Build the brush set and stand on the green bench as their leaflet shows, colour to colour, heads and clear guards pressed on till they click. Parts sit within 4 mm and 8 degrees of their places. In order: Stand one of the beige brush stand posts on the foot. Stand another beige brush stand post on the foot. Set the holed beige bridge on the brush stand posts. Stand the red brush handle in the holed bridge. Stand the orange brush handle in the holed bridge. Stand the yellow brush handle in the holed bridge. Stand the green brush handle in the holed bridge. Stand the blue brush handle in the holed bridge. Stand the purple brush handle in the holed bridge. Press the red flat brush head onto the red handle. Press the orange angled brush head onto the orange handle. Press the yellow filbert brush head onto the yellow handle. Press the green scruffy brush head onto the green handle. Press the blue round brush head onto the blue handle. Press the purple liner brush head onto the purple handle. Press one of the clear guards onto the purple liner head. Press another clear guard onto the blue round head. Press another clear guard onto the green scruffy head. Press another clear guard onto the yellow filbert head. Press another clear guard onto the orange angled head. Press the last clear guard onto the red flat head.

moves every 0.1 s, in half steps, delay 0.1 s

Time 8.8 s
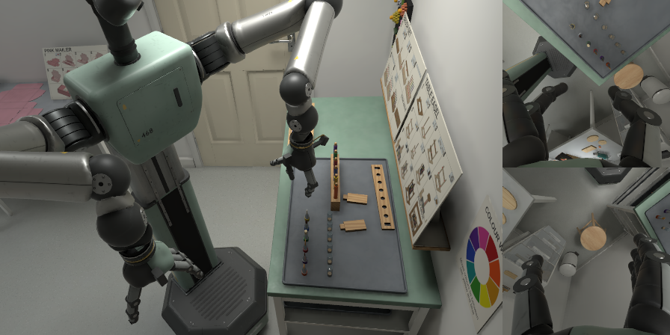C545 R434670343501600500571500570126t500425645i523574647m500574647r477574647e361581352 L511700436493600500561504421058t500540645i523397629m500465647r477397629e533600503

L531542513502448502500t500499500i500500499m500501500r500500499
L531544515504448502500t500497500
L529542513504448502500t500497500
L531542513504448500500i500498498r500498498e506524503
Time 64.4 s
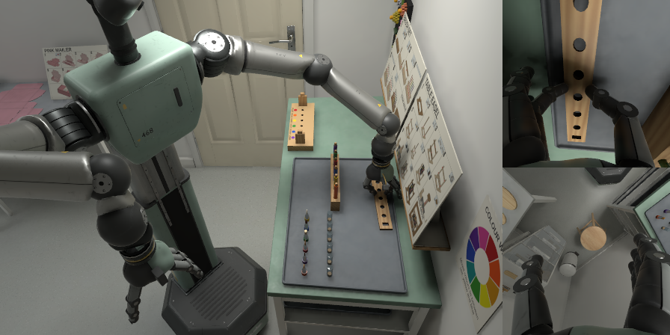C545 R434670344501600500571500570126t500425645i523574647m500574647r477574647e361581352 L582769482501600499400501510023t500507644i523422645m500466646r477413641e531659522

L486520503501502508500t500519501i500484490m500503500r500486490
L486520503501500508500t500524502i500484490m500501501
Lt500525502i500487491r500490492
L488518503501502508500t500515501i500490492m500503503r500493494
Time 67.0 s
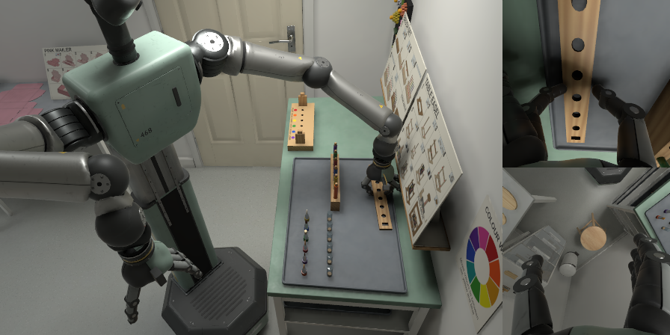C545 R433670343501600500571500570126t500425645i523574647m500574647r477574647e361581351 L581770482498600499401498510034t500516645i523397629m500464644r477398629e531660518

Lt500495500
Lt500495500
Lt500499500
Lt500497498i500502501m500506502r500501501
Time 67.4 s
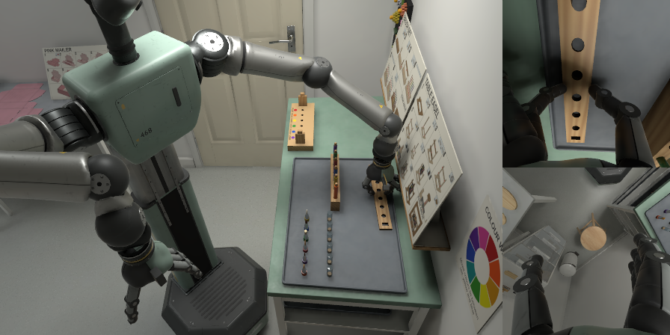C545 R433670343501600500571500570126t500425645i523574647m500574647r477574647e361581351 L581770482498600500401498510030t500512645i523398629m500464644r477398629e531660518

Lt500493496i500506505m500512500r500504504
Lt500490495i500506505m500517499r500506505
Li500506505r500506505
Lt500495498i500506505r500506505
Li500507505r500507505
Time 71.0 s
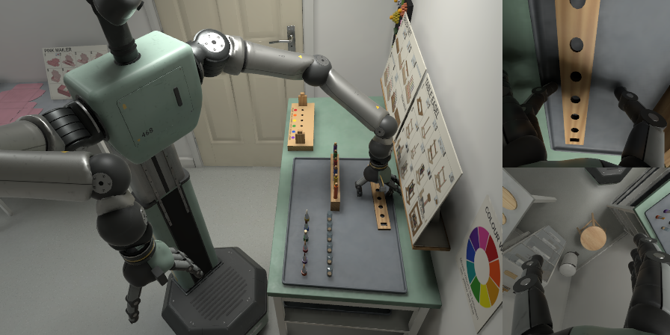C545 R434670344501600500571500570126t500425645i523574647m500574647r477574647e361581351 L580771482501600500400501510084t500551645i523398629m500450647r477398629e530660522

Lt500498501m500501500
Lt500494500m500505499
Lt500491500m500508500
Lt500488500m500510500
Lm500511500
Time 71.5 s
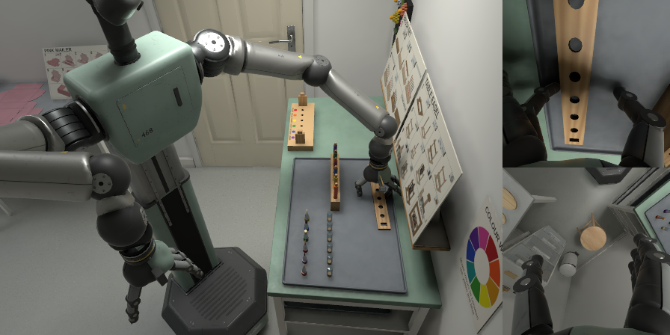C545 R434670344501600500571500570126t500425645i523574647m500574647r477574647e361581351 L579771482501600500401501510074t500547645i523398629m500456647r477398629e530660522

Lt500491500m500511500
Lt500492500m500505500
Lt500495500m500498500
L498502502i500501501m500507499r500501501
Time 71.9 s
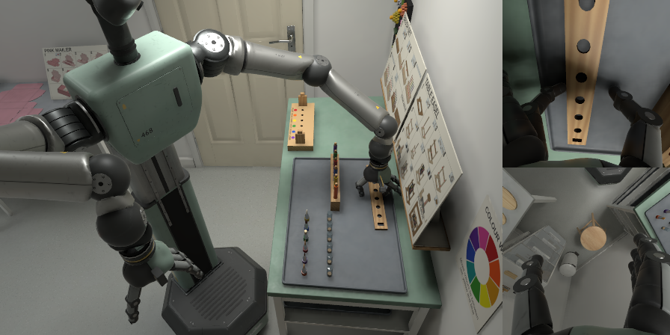C545 R434670343501600500571500570126t500425645i523574647m500574647r477574647e361581351 L579771482501600500400501510062t500542645i523398629m500463647r477398629e530660522

Lt500492500i500504504m500514498r500503503
Lt500489499i500506505m500519497r500505505
Lt500488499i500506505m500514497r500506505
Lt500495500i500502502m500493501r500501500
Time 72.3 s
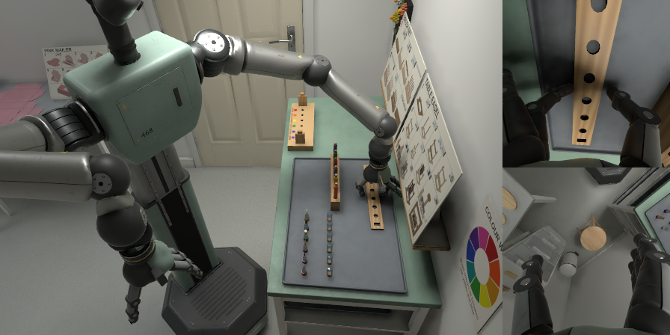C545 R434670343501600500571500570126t500425645i523574647m500574647r477574647e361581351 L579771482501600500400501510040t500536644i523403634m500478644r477402633e530660522

Li500495495m500486503r500496496
Lt500498501m500487503r500494495
L498498502500500500500m500495501
Li500498498m500499500
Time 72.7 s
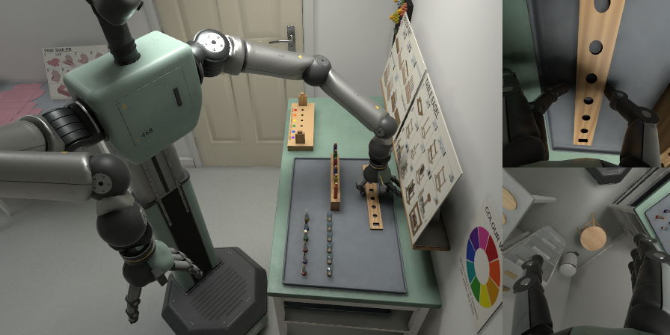C545 R434670344501600500571500570126t500425645i523574647m500574647r477574647e361581351 L579771482500600500400500510051t500535645i523402633m500466647r477398629e530660522

hold
Li500498498
Lt500498500i500495496
Lm500501500
Lt500495500m500504500
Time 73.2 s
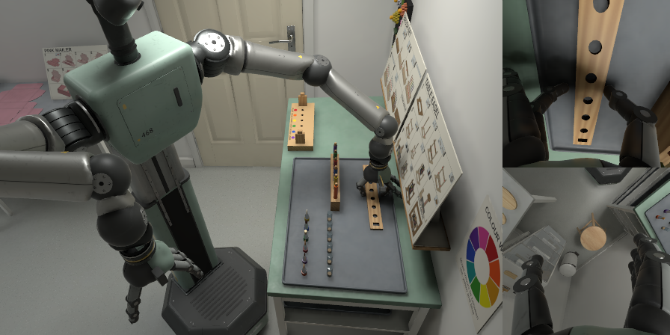C545 R434670344501600500571500570126t500425645i523574647m500574647r477574647e361581352 L579771482500600500400500510050t500535645i523402633m500467647r477397629e530660522

Lt500494500m500505500
Lm500505500
L500500500t500494500m500505500
Lt500494500m500505500
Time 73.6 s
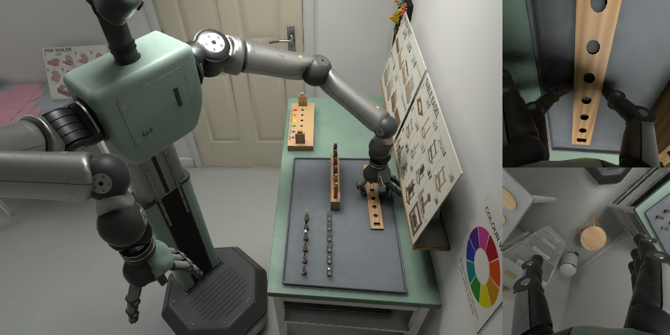C545 R434670344501600500571500570126t500425645i523574647m500574647r477574647e361581352 L579771482500600500400500510042t500532645i523399630m500471647r477397629e530660522

Lt500494500m500505500
Lt500497499m500503499
Lt500493498i500501500m500509497r500503503
Lt500489497i500504503m500515495r500506505
Lt500488497i500507506m500517495r500506505
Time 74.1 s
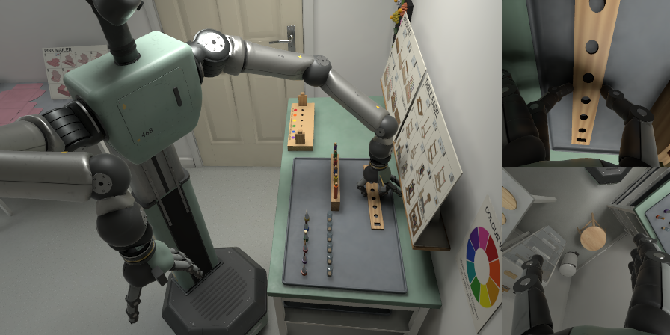C545 R434670344501600500571500570126t500425645i523574647m500574647r477574647e361581351 L579771482500600500400500510038t500530645i523400632m500474646r477398630e530660522

Lt500487496i500506505r500506505
Lt500488497i500504503r500506505
Li500504502r500507505
Li500503502r500507505
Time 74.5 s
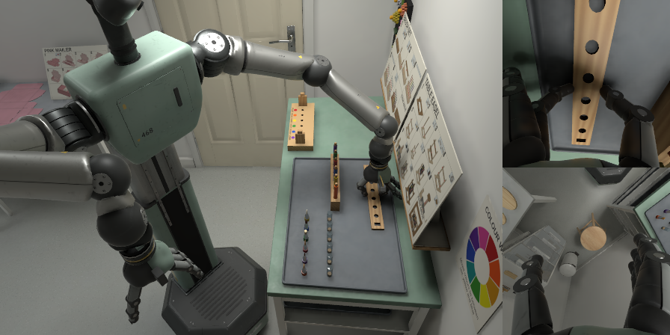C545 R434670344501600500571500570126t500425645i523574647m500574647r477574647e361581351 L579771482500600500400500510037t500529645i523408638m500475646r477406636e530660522

Li500503502
L498498502i500505503r500505503
L498494502i500503502r500503502
L500490502
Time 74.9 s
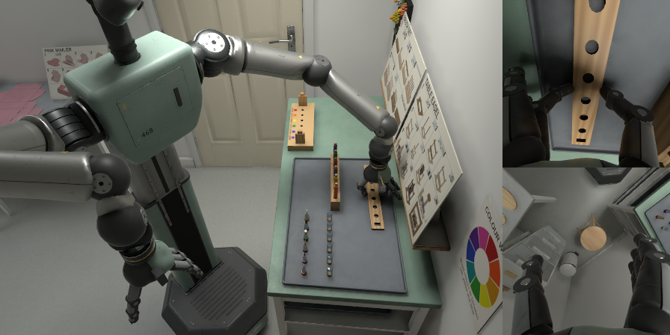C545 R434670344501600500571500570126t500425645i523574647m500574647r477574647e361581352 L579771482500600500400500510037t500529645i523413641m500475646r477413641e530660522

L498484500i500502501r500502501
L496474502i500501500r500501500
L493464507
L484450527i500502501r500502501
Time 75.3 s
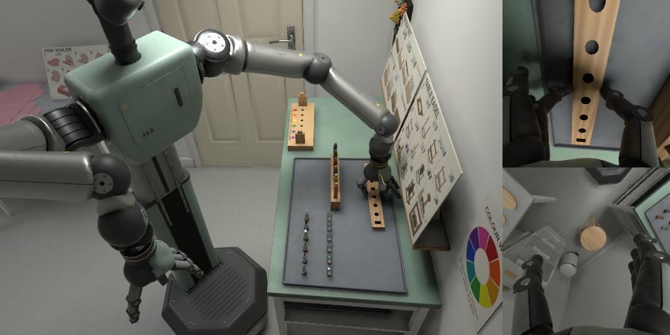C545 R434670344500600500571500570126t500425645i523574647m500574647r477574647e361581352 L579767482501600500400501510037t500529645i523415642m500475646r477415642e531657526

L472434548i500504502r500504502
L464426565
L460428573
L459430575i500503501r500503501
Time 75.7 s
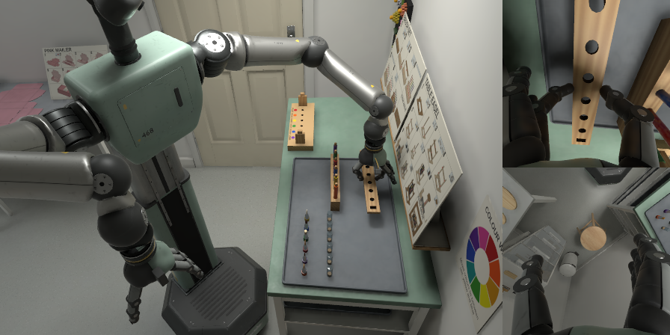C545 R434670344500600500571500570126t500425645i523574647m500574647r477574647e361581352 L574753493501600500400501510037t500529645i523418644m500475646r477418644e527646545

L459430575
L457432575i500503501r500503501
L457436577
L455448582
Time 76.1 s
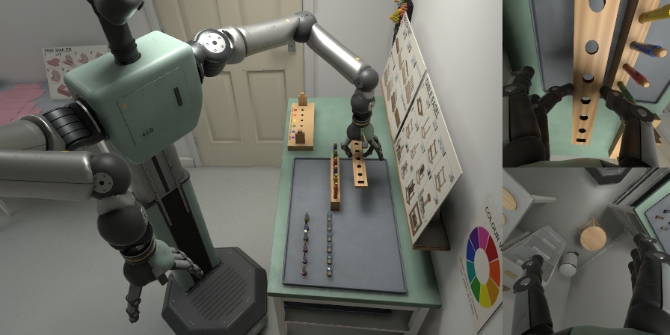C545 R434670344500600500571500570126t500425645i523574647m500574647r477574647e361581351 L565739510501600500401501510037t500529645i523422645m500475646r477422645e519633562

L452462588
L450476594
L448486594e444448545
L447494596500502500500e442454541
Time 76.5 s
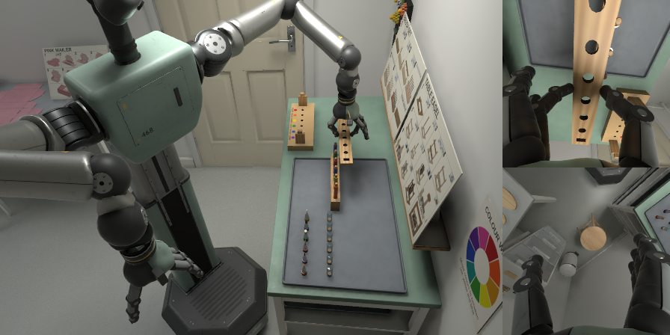C545 R434670344501600500571500570126t500425645i523574647m500574647r477574647e361582352 L555732530501600500400501510037t500529645i523422645m500475646r477422645e506619574

L447500596
L449506596
L447510598
L447512596
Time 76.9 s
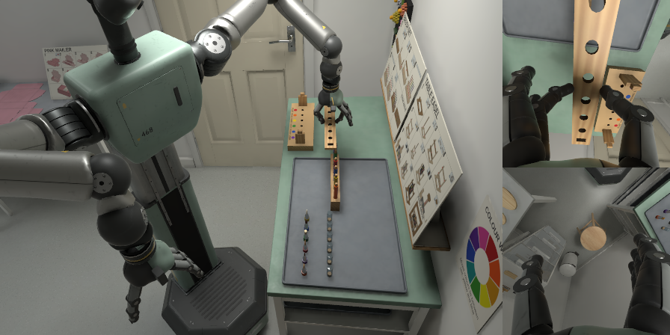C545 R434670344501600500571500570126t500425645i523574647m500574647r477574647e361581351 L544733551501600500401501511037t500529645i523422645m500475646r477422645e495609581

L447514596
L449514596502500500500
L450514594e469488511
L450518594
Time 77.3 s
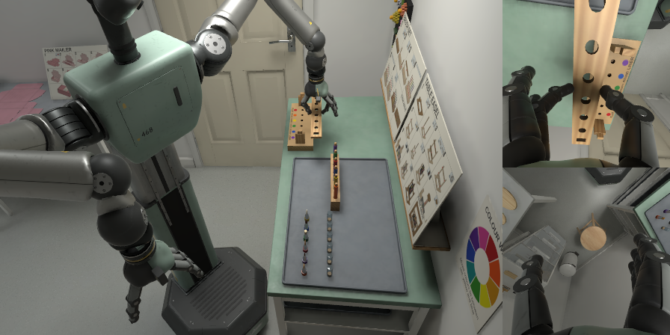C545 R434670344501600500571500570126t500425645i523574647m500574647r477574647e361581351 L533736573501600501401500511037t500529645i523422645m500475646r477422645e487604583

L452520588
L462524569
L476526540
L489518515
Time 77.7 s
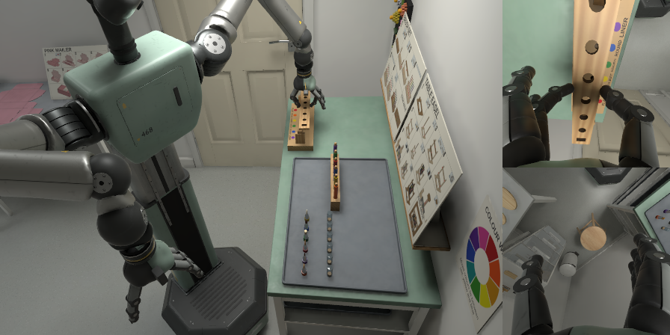C545 R434670344501600500571500570126t500425645i523574647m500574647r477574647e361581351 L525742589501600500401501511037t500529645i523422645m500475646r477422645e485605585

L496506504
hold
hold
L496498500500500498500
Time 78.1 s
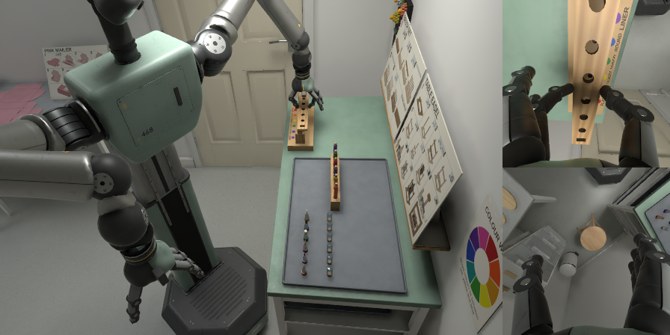C545 R434670344500600500571500570126t500425645i523574647m500574647r477574647e361581351 L524744590501600501401500511037t500529645i523422645m500475646r477422645e485605585

L494500499
L492502499
L490504499
L490506499500502500500
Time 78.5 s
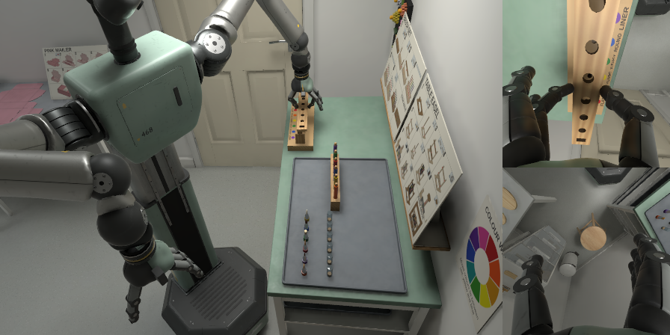C545 R434670344501600500571500570126t500425645i523574647m500574647r477574647e361581351 L524744590501600501401501511037t500529645i523422645m500475646r477422645e485606585

L490508499
L492508499
L494508499
L496508502
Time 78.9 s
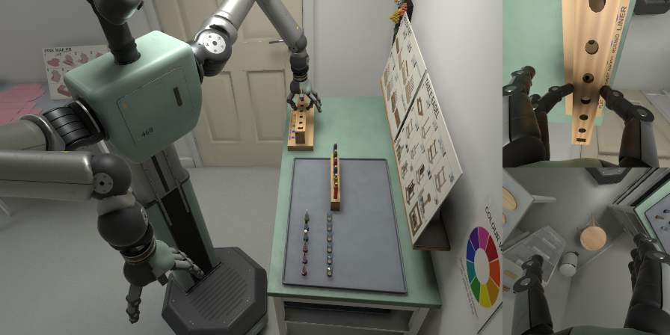C545 R434670344500600500571500570126t500425645i523574647m500574647r477574647e362581351 L522746590501600501401501512037t500529645i523422645m500475646r477422645e486607585

L498510502
L498510500
L498508498
L496508500
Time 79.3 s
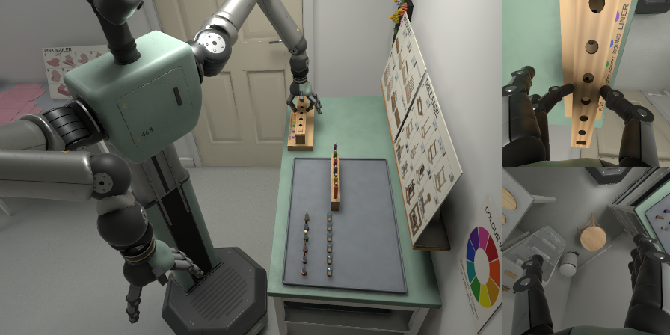C545 R434670344500600500571500570126t500425645i523574647m500574647r477574647e361581351 L522749590501600501401501512037t500529645i523422645m500475646r477422645e487609585

L496506500
L498502500
hold
hold
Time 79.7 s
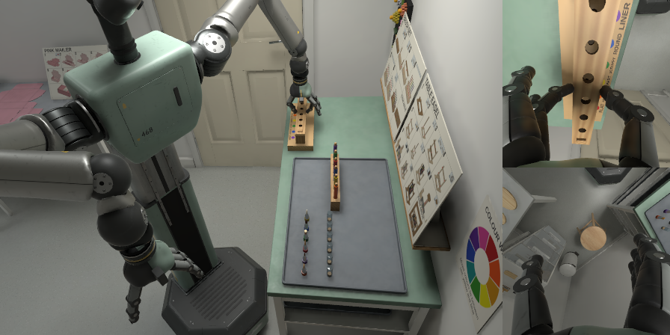C545 R434670344501600500571500570126t500425645i523574647m500574647r477574647e361581351 L522750590501600501401501512037t500529645i523422645m500475646r477422645e488609584

Lt500490498m500515496
L498498500t500495499m500507498
L498496500t500501500m500500501
L498494500m500499500
L498480498500502500500t500501500
L499464494500506500500t500501500m500500499
L502460478502524500500t500502500i500498499m500498500r500498499
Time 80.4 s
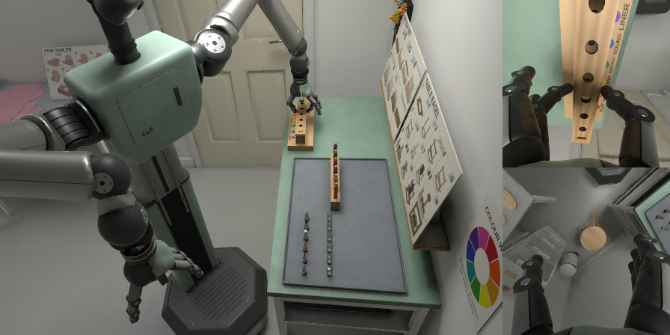C545 R434670344500600500571500570126t500425645i523574647m500574647r477574647e362581351 L523747590501600501401501513039t500531645i523422645m500474647r477422645e486606585

L507464460502542502500t500505500i500488494m500493500r500488494
L513476447500556502500t500505500i500486492m500493500r500486492
L515486439500564502500i500486492m500494500r500486492
L518490433500568502500i500487491r500487491
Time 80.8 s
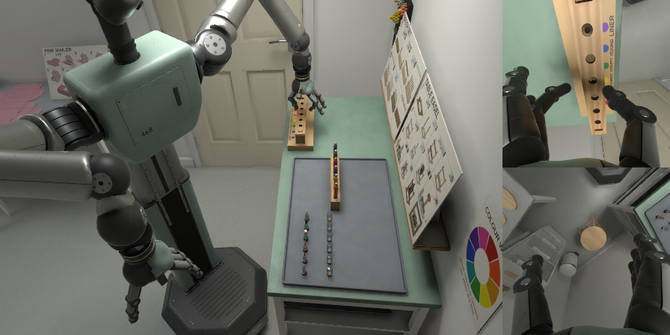C545 R434670344501600500571500570126t500425645i523574647m500574647r477574647e362581351 L525741581501600501411500546049t500535645i523411639m500468646r477411639e488602582

L518490435500568502500i500490492r500490492e521504490
L516490435500568502500i500493494r500494495
L516490435500568500500r500496496
L514490435500568500500
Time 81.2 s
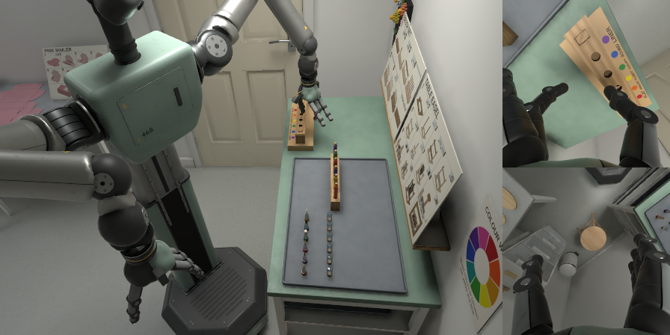C545 R434670344500600499571500570126t500425645i523574647m500574647r477574647e361581351 L529739566500600501446499584052t500536645i523399630m500466646r477400632e493602579

L516490435500568502500
L518490435500566502500r500496496
L518490435500566502500r500496496
L516492437500566502500
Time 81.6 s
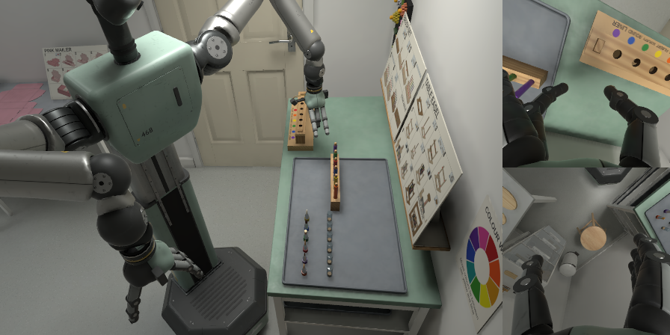C545 R434670344500600500571500570126t500425645i523574647m500574647r477574647e361581351 L533737552499600501495499600052t500536645i523398629m500466646r477401632e499604577

L516490437498568500500
L516490435498568500500
L516490435500568502500
L516490435500568502500
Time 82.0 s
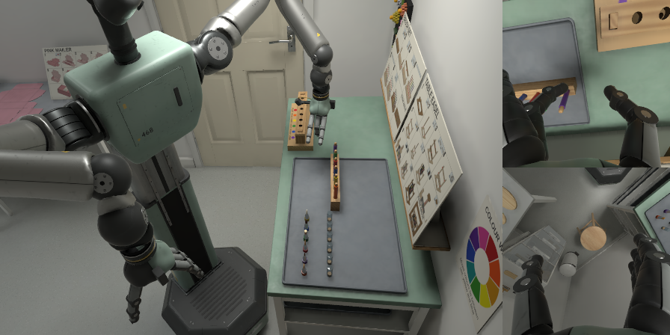C545 R434670344500600499571500570126t500425645i523574647m500574647r477574647e361581351 L537736538498600500546501589052t500536645i523398629m500466646r477401632e504609574

L516490435500566500500e525540490
L516490435498568500500
L518492435498568502500
L516498435500568502500
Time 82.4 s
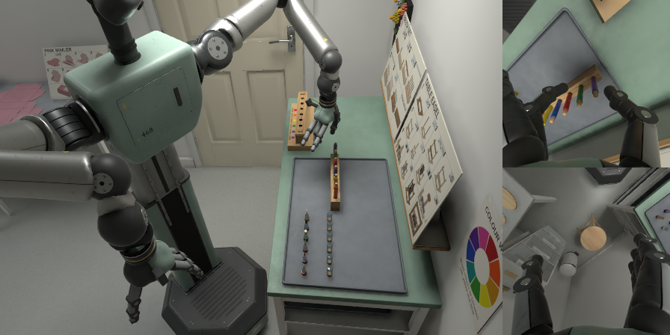C545 R434670344500600500571500570126t500425645i523574647m500574647r477574647e361581351 L541734523498600500584502554052t500536645i523398629m500466646r477401632e510617571

L516502435500566500500
L516504437498566500500
L515506441498562500500
L510512455500548500500
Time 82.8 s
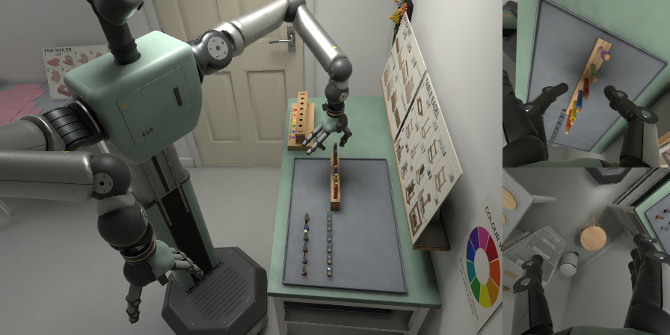C545 R434670344500600500571500570126t500425645i523574647m500574647r477574647e361581351 L546735509497600500600503506052t500536645i523398629m500466646r477401632e516629565

L505514470500530500500
L501508486500514500500
L496502498500504500500
hold
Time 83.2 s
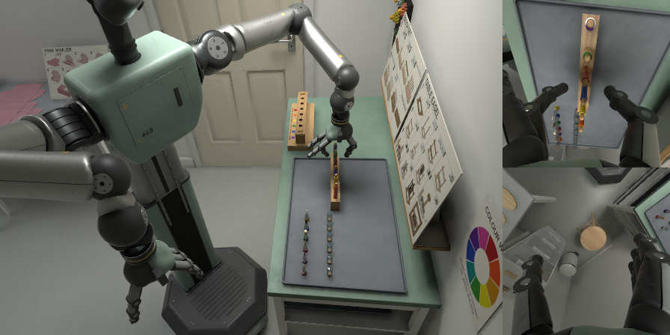C545 R434670344500600500571500570126t500425645i523574647m500574647r477574647e361581351 L547737503496600501599504486052t500536645i523398629m500466646r477401632e519634562

hold
hold
L498498500
L498502500t500496500m500503500r500497497
L496512500t500495500m500505500
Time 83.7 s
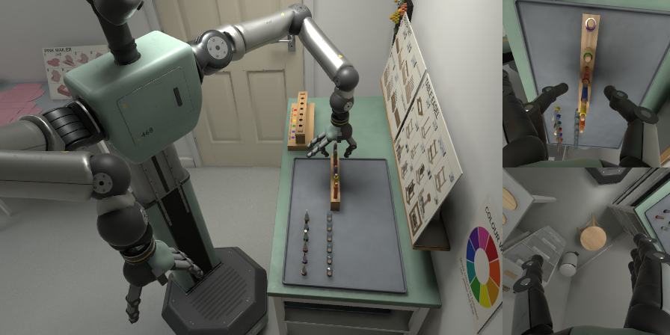C545 R434670344501600500571500570126t500425645i523574647m500574647r477574647e361581351 L547737504497600501599503486052t500536645i523398629m500466646r477401632e519634562

L496524502t500495500
L496536500t500495500m500505500
L496538500t500495500m500505500
L498528500t500495500m500505500
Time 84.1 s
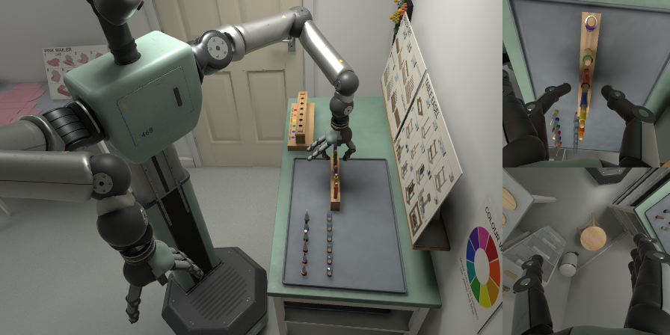C545 R434670344501600500571500570126t500425645i523574647m500574647r477574647e361581351 L547744503496600501599504486041t500530645i523398629m500471646r477401633e519638560

L498516502t500495500m500505500
L496506500500502500500t500495500m500505500
Lt500495500m500505500
Lt500495500m500505500
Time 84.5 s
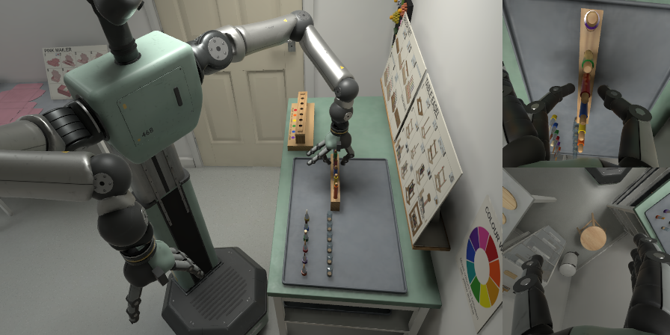C545 R434670344500600500571500570126t500425645i523574647m500574647r477574647e361581351 L547747503496600501599504485030t500525645i523398629m500477646r477401633e520639560

Lt500495500m500505500
Lt500495500m500505500
Lt500495500m500505500
Lt500495500m500505500
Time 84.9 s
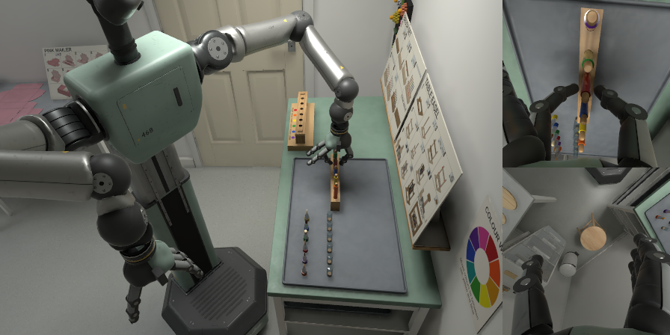C545 R434670344501600500571500570126t500425645i523574647m500574647r477574647e361581351 L547747503496600501599504485019t500519645i523398629m500483646r477401633e520639560

Lt500495500m500505500
Lt500495500m500505500
Lt500499499m500502499
Lt500496498i500502501m500508497r500497498
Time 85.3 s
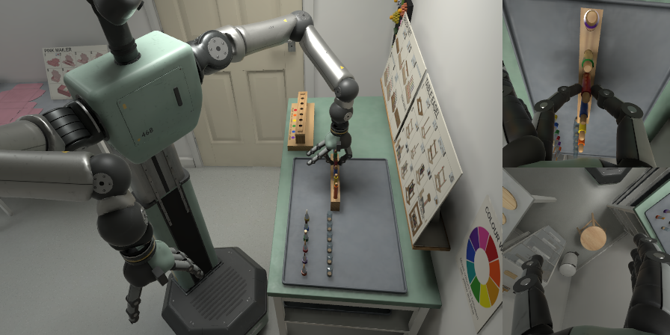C545 R434670344501600500571500570126t500425645i523574647m500574647r477574647e361581351 L547747503496600501599504485011t500515645i523398629m500486647r477401633e520639560

Lt500492496i500506505m500513494r500501500
Lt500490496i500506505m500516493r500504503
Li500506505r500506505
Lt500490496i500506505r500506505
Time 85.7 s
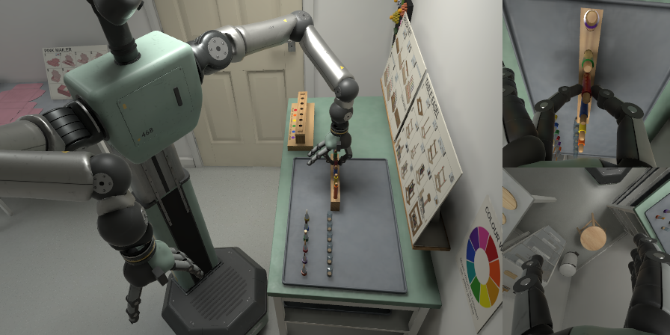C545 R434670344500600500571500570126t500425645i523574647m500574647r477574647e361581351 L547747504496600501599504485009t500515644i523404635m500488646r477404635e520639560

Li500507505r500507505
L498490500i500507504
L498474500i500507504r500504503
L498448502i500507504r500505503
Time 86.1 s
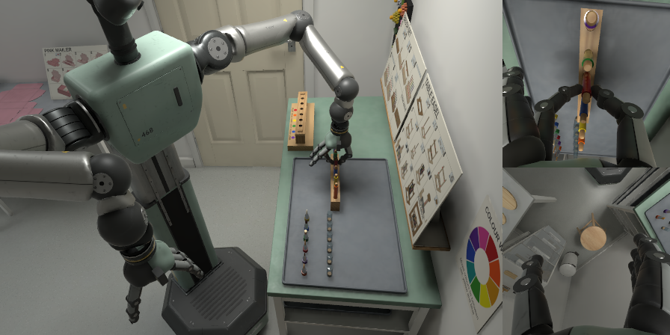C545 R434670344500600500571500570126t500425645i523574647m500574647r477574647e361581351 L547745503496600501599504485009t500515644i523413640m500488646r477411640e519638560

L496420502i500507504r500503502
L494402503
L489396511i500504502r500501500
L484402527
